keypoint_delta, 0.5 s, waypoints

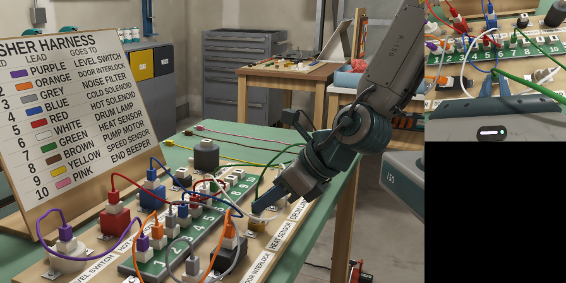R 90 350 740, -63 71 32, 45 0 89, 15. Base. Camera 417, 0 30 95, 100 0 0

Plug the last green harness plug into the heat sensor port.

R499501501497502489507502510 B500500500
